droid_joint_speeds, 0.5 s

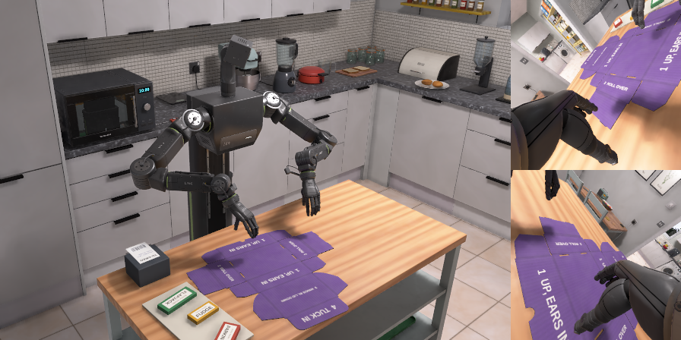R joints 38 65 -52 118 51 -56 29, 484 -239 95, 0 1 -100, 93 38 0, 72, tips 13 -2 106, 18 81 106, 3 84 106, -10 83 102, -24 84 88. L joints 49 37 -64 113 37 -72 40, 500 61 94, -1 0 -100, -88 47 1, 72, tips 13 2 105, 17 -80 107, 3 -84 106, -10 -83 102, -24 -85 87. Torso joints 793. Base. Camera 1777 -1238 1107, -71 57 -42, 62 78 1

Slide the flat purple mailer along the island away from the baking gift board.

[-0.09, 0.09, -0.01, -0.45, 0.27, 0.36, -0.40, 0.30, 0.000, -0.003, -0.004, 0.000, -0.005, -0.001, 0.000, -0.011, 0.000, 0.000, -0.012, 0.000, 0.000, -0.010, 0.002, 0.04, -0.51, -0.11, -0.62, -0.13, 0.19, -0.11, 0.33, 0.000, -0.034, 0.001, 0.000, 0.010, 0.003, 0.000, 0.013, -0.001, 0.000, 0.009, 0.000, 0.000, 0.010, 0.004, 0.000, 0.000, 0.000, 0.000]
